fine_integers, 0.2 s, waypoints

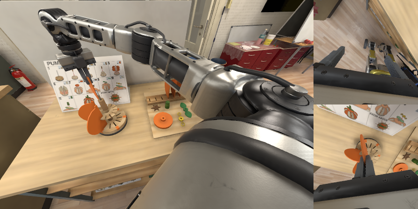R 592 -156 247, 0 0 -100, -7 -100 0, 3. L 280 250 302, 0 0 -100, 0 -100 0, 110. Base. Head -48 45. Camera 95 -60 503, 47 -52 -71, -74 -67 0
59230,-15624,24655,31383,-1134,46,320,28003,24966,30215,31416,0,-2,11000,0,0,0,-8356,7867

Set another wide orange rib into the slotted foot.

59304,-15557,23855,31388,-1140,44,20,27978,24954,30222,31417,1,-3,11000,0,-2,-2,-8349,7865
